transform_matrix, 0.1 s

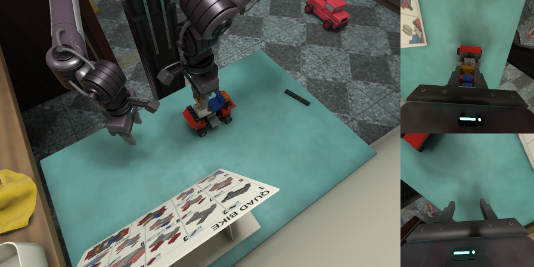R 286 -263 97, 0 1 -100, 79 -62 -1, 59. L 327 -66 144, 1 0 -100, -100 5 -1, 31. Base. Camera 651 -261 644, -41 24 -88, 54 84 -2
right matrix: 0.618 0.786 -0.004 0.286 0.786 -0.618 0.008 -0.263 0.004 -0.008 -1.000 0.097; gripper: 0.059
left matrix: -0.054 -0.998 0.007 0.327 -0.999 0.055 0.002 -0.066 -0.002 -0.007 -1.000 0.144; gripper: 0.031
base: 0.000 0.000 0.000

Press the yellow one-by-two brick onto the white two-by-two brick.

right matrix: 0.620 0.785 -0.004 0.286 0.785 -0.620 0.006 -0.263 0.002 -0.006 -1.000 0.097
left matrix: -0.050 -0.999 0.007 0.324 -0.999 0.050 -0.001 -0.072 0.001 -0.007 -1.000 0.132; gripper: 0.021
